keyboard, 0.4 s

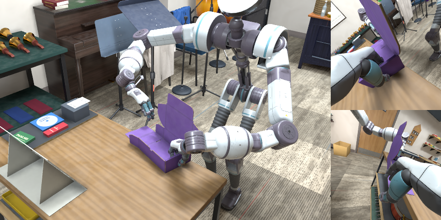R -77 991 1568, 30 94 -14, 44 -27 -85, 59, tips 21 18 153, 30 97 155, 6 98 155. L 87 1011 1185, -4 100 7, 53 8 -85, 3, tips 22 -48 151, 30 -72 153, 6 -71 152. Base. Camera 1841, 1 52 85, 100 -2 0

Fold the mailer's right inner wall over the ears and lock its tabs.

R> d9 f9 s3 k5 q9 j8 L> f3 x3 thumb -1 0 0
